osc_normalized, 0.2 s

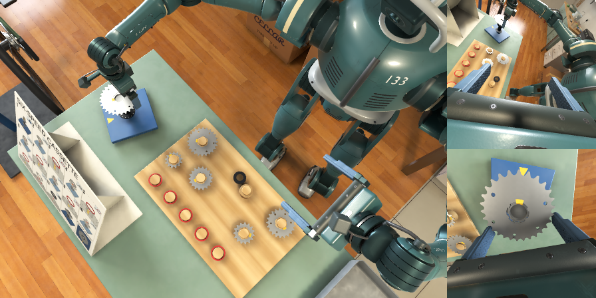R 437 -552 142, -1 0 -100, -17 -98 1, 108. L 443 33 449, -26 -81 -53, -95 11 30, 110. Base. Camera 665 -16 1084, -27 -18 -95, -61 80 2

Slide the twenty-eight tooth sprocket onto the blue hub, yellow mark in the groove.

[0.002, -0.003, -0.001, 0.000, 0.000, 0.000, -0.76, 0.000, 0.000, 0.000, 0.000, 0.000, 0.000, -1.00, 0.000, 0.000, 0.000]
